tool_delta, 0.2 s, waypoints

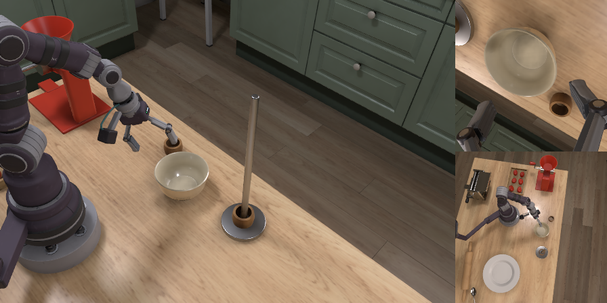R -132 603 637, 34 94 7, -94 34 6, 74. Camera 747, 2 70 72, 100 -3 0

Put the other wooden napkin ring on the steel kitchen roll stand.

R482510504510503456500
